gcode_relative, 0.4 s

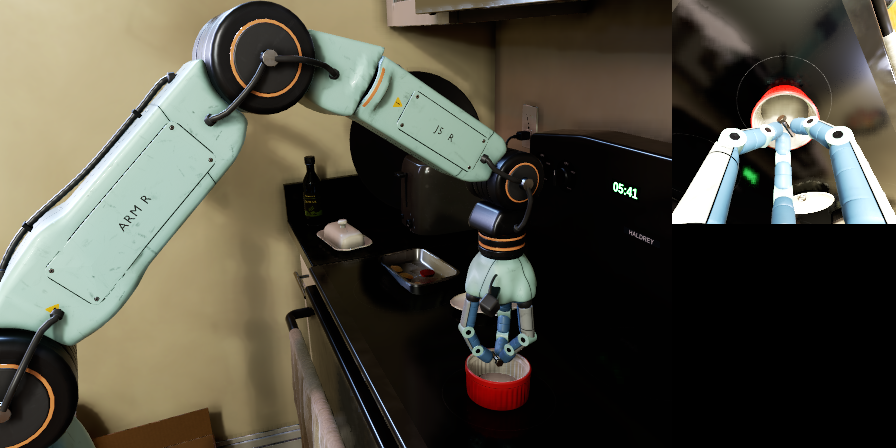R 466 -317 987, 0 1 -100, 38 93 1, 7, tips 0 -10 145, 15 8 147, -7 2 146. Camera -240 -519 1435, 79 51 -33, 52 -85 -8

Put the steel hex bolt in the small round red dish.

G91 G1 X-2.5 Y0.9 Z-8.4 A0.0 B0.0 C0.0 S0.0
